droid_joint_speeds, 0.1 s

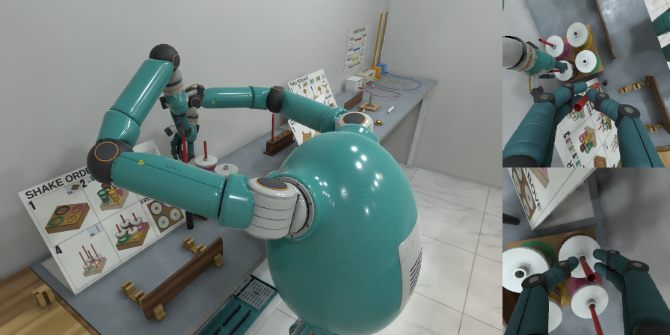R joints 101 39 -68 77 -94 83 -109, 585 -34 169, 23 13 -96, 96 -21 20, 21, tips 0 -20 145, 12 18 146, -12 19 147. L joints 104 53 -44 99 104 -100 46, 446 61 342, 14 -31 -94, -86 44 -27, 1, tips 0 9 146, 12 -7 146, -12 -11 148. Torso joints 468. Base. Camera -253 699 722, 51 -71 -48, -81 -58 0

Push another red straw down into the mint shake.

[0.10, 0.01, 0.05, -0.04, 0.08, 0.10, -0.03, 0.83, 0.000, 0.000, 0.000, 0.000, 0.000, 0.000, 0.000, 0.000, 0.000, 0.00, 0.00, 0.00, 0.00, 0.00, 0.00, 0.00, 1.00, 0.000, 0.000, 0.000, 0.000, 0.000, 0.000, 0.000, 0.000, 0.000, 0.000, 0.000, 0.000, 0.00]
